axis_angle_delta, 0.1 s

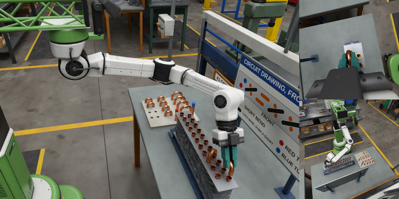R 834 -412 229, 0 -48 -88, -100 0 0, 15. Base. Camera 425 -890 856, 20 81 -55, 97 -22 2

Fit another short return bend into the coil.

position: 0.0 0.0 -0.4; rotation: 0.55 0.81 0.21 0.1; gripper: 0.0
base: 0.0 0.0 0.0
